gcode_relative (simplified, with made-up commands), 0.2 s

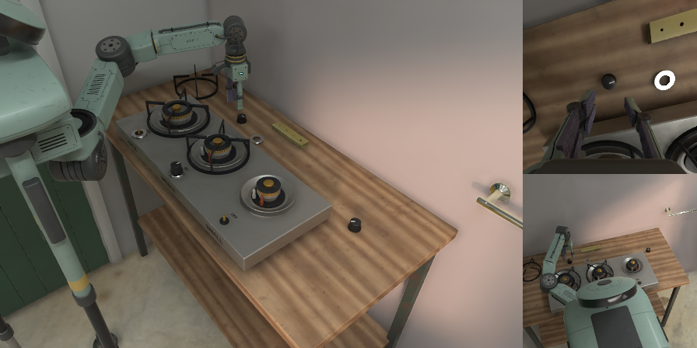R 786 112 90, -1 0 -100, -26 -97 0, 48. Base. Camera 68 -924 840, 47 59 -65, 79 -62 1

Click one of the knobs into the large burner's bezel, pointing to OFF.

G91 G1 X13.4 Y-2.3 Z-21.7
